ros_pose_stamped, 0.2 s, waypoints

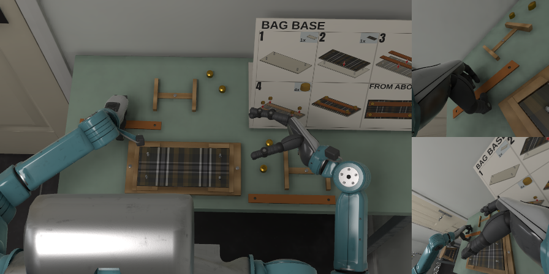R 433 -211 188, -1 100 -5, 97 0 -26, 96, tips 15 -12 123, 21 106 124, 4 106 125. L 532 111 2, -1 0 -100, -100 1 1, 19, tips 17 -24 107, 17 -71 107, 6 -44 74. Base. Camera -52 -124 1310, 39 2 -92, 3 -100 -1
right_pose: {position: {x: 0.4333, y: -0.2110, z: 0.1879}, orientation: {x: -0.572, y: -0.444, z: -0.417, w: 0.550}}
right_gripper: {position: 0.0960}
right_thumb: {thumb_x: 0.0150, thumb_y: -0.0120, thumb_z: 0.1231}
right_index: {index_x: 0.0212, index_y: 0.1056, index_z: 0.1243}
right_middle: {middle_x: 0.0040, middle_y: 0.1063, middle_z: 0.1253}
left_pose: {position: {x: 0.5315, y: 0.1110, z: 0.0023}, orientation: {x: 0.702, y: -0.712, z: -0.003, w: 0.002}}
left_gripper: {position: 0.0187}
left_thumb: {thumb_x: 0.0167, thumb_y: -0.0236, thumb_z: 0.1068}
left_index: {index_x: 0.0170, index_y: -0.0708, index_z: 0.1072}
left_middle: {middle_x: 0.0064, middle_y: -0.0439, middle_z: 0.0742}
base: {forward: 0.0000, left: 0.0000, turn_left: 0.000}

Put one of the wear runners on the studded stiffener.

left_pose: {position: {x: 0.5316, y: 0.1110, z: -0.0057}, orientation: {x: 0.703, y: -0.712, z: -0.002, w: 0.002}}
left_gripper: {position: 0.0192}
left_thumb: {thumb_x: 0.0174, thumb_y: -0.0232, thumb_z: 0.1061}
left_index: {index_x: 0.0162, index_y: -0.0708, index_z: 0.1072}
left_middle: {middle_x: 0.0064, middle_y: -0.0439, middle_z: 0.0743}
base: {forward: -0.0001, left: -0.0002, turn_left: 0.000}
